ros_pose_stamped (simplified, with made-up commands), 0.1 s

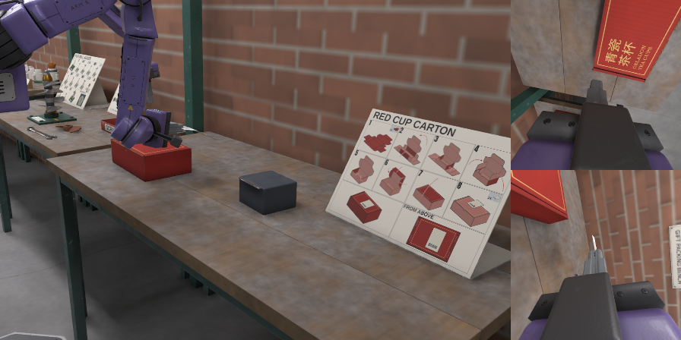R 498 -197 192, 88 45 -17, 19 1 98, 0. L 601 169 207, 14 0 -99, -99 2 -14, 0. Base. Camera -185 -1387 509, 60 74 -31, 78 -63 2
right_pose: {position: {x: 0.4983, y: -0.1970, z: 0.1924}, orientation: {x: 0.425, y: 0.637, z: 0.560, w: 0.315}}
right_gripper: {position: 0.0002}
left_pose: {position: {x: 0.6009, y: 0.1692, z: 0.2074}, orientation: {x: -0.697, y: 0.713, z: -0.050, w: 0.048}}
left_gripper: {position: 0.0000}
base: {forward: 0.0000, left: 0.0000, turn_left: 0.000}

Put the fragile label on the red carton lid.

right_pose: {position: {x: 0.4969, y: -0.1292, z: 0.1873}, orientation: {x: 0.422, y: 0.641, z: 0.563, w: 0.307}}
right_gripper: {position: 0.0004}
left_pose: {position: {x: 0.6010, y: 0.1692, z: 0.2074}, orientation: {x: -0.697, y: 0.713, z: -0.050, w: 0.048}}
base: {forward: -0.0001, left: 0.0000, turn_left: 0.000}
